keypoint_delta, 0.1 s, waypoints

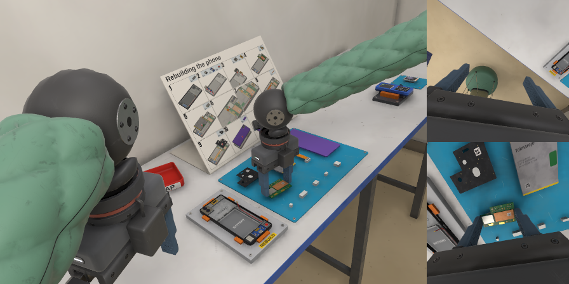R 89 546 674, 0 100 0, 82 0 58, 65. L -123 326 249, 0 100 0, 41 0 91, 110. Camera 569, -7 51 86, 99 13 0

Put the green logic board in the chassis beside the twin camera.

R500500500504500503496500497 L500500500500500500500500500
